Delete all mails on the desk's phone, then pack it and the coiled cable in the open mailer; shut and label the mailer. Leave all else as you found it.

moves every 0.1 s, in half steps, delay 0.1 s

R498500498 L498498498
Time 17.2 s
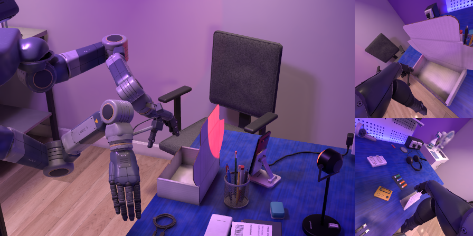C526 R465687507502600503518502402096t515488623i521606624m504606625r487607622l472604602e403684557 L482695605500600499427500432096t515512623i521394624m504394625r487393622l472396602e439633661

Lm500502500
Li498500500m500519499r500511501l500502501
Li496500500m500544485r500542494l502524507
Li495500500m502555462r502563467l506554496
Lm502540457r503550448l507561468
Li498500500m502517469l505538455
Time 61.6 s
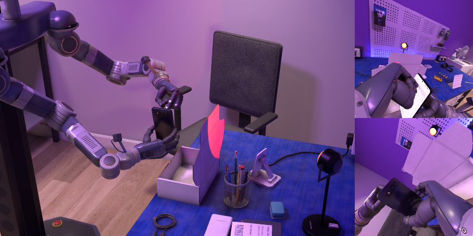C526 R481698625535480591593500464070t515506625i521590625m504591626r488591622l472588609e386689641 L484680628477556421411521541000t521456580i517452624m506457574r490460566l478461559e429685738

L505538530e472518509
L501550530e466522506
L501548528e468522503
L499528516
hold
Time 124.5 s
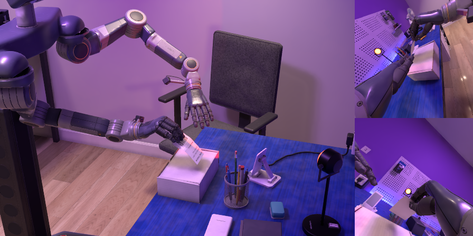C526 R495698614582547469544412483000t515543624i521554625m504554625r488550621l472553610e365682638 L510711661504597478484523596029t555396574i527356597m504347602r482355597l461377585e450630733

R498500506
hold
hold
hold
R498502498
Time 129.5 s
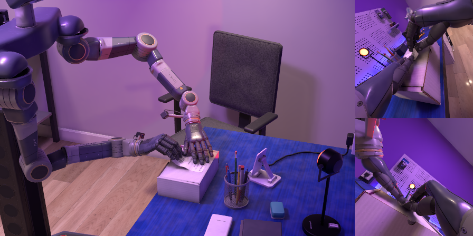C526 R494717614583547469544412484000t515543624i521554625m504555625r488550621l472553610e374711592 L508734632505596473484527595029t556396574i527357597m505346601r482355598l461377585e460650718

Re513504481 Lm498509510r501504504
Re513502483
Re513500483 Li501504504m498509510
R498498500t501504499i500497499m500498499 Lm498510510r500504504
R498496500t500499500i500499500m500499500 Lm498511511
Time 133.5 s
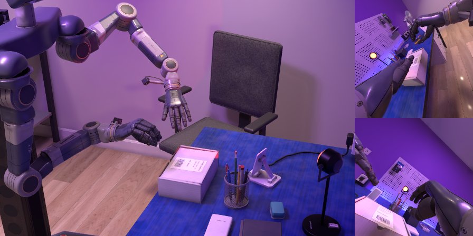C526 R475700611583547469544412483015t515532624i521562625m504561625r487562622l472564610e368712573 L489711660504597478484523596025t556396574i527358599m504352609r483355597l461377585e439624741

hold
hold
Lm500501500
Lm500497496
hold
hold
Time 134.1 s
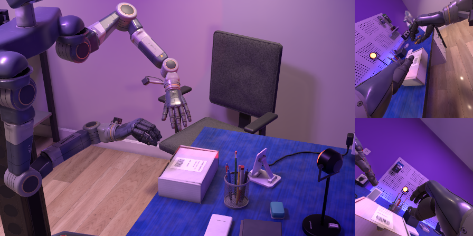C526 R475700611583547469544412483015t515531624i521562625m504561625r487562622l472564610e368712573 L489711661504597478484523596026t556396574i527358599m504350607r483355597l461377585e440624741

hold
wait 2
Lm500501500
Lm500497496
hold
hold
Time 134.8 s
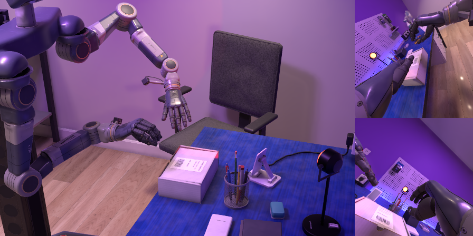C526 R475700611583547469544412483015t515531624i521562625m504561625r487562622l472564610e368712573 L489712661504597478484523596026t556396574i527358599m504351607r483355597l461377585e440624741

hold
hold
hold
hold
hold
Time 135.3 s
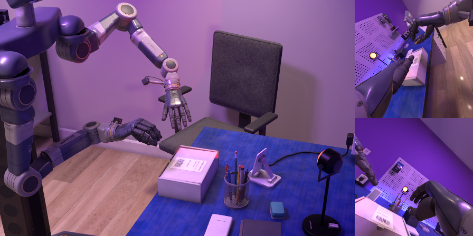C526 R475700611583547469544412483015t515531624i521562625m504561625r487562622l472564610e368712573 L489712661504597478484523596026t556396574i527358599m504350607r483355597l461377585e440624741

done
